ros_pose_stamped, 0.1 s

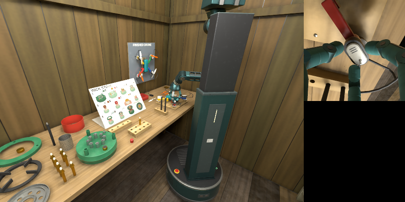R 169 203 870, 0 0 -100, -87 -49 0, 36, tips 0 -26 152, 23 13 153, -23 13 152. Base. Camera -951 520 1352, 91 -9 -40, -9 -100 1
pose: {position: {x: 0.1691, y: 0.2035, z: 0.8702}, orientation: {x: 0.862, y: -0.507, z: -0.002, w: 0.001}}
gripper: {position: 0.0359}
thumb: {thumb_x: 0.0000, thumb_y: -0.0262, thumb_z: 0.1524}
index: {index_x: 0.0226, index_y: 0.0130, index_z: 0.1526}
middle: {middle_x: -0.0230, middle_y: 0.0133, middle_z: 0.1522}
base: {forward: 0.0000, left: 0.0000, turn_left: 0.000}

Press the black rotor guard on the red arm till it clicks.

pose: {position: {x: 0.1638, y: 0.2071, z: 0.8642}, orientation: {x: 0.862, y: -0.507, z: -0.002, w: 0.001}}
thumb: {thumb_x: 0.0000, thumb_y: -0.0263, thumb_z: 0.1524}
index: {index_x: 0.0225, index_y: 0.0133, index_z: 0.1525}
middle: {middle_x: -0.0230, middle_y: 0.0136, middle_z: 0.1522}
